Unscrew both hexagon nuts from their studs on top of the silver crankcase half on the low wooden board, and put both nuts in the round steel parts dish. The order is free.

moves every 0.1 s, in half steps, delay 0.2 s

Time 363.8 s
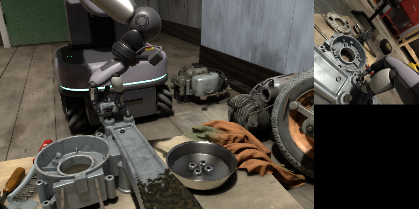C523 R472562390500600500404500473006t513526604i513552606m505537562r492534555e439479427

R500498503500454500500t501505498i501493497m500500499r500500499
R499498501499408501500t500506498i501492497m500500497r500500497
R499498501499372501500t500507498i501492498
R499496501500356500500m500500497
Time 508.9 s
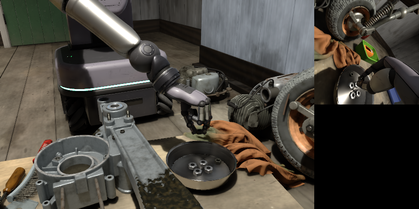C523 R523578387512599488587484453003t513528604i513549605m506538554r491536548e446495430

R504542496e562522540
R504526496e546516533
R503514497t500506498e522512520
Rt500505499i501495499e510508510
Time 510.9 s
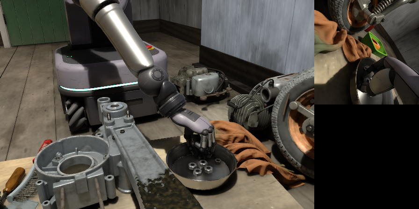C523 R524590387509599490586487450010t513523604i513554605m506538554r491536548e457500437

R494376508t500497500i500506500m500501503r500499504e406424444
R483358520t500489499i500514500m500499505r500498505
R473358532t500487499i500515500m500499505r500499505
R464376541m500499504
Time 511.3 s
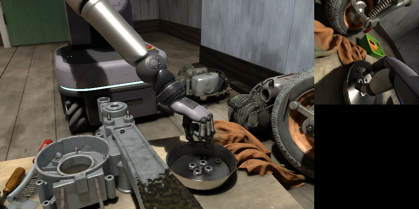C523 R523577387509599490585487449016t513520605i513557605m506538556r491535551e444490429

R464398541m500500503r500500502
R469424534e445446492
R477446525e458464497
R486468517e476480498
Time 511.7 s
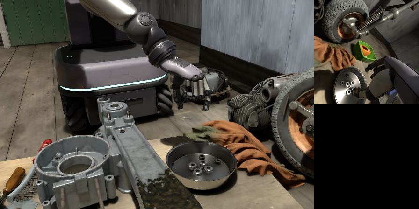C523 R518558393510599490585486450033t513508604i513570605m506537561r491534555e432476426

R493484510e487484501
hold
hold
hold
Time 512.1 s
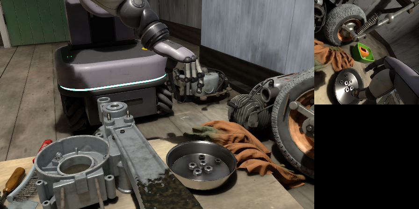C523 R515552396510599490585487450033t513508604i513570605m506537562r491534555e429473426

hold
hold
hold
hold
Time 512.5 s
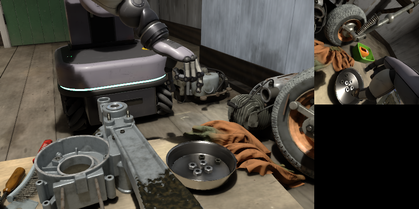C523 R515552396509599490585487450033t513508604i513570605m506537562r491534555e429473426

hold
hold
hold
hold
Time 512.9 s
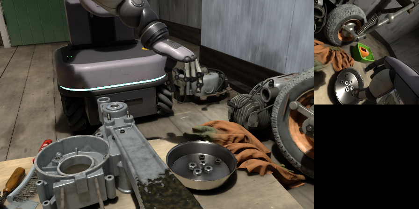C523 R515552396509599490585487450033t513508604i513570605m506537562r491534555e429473426

done
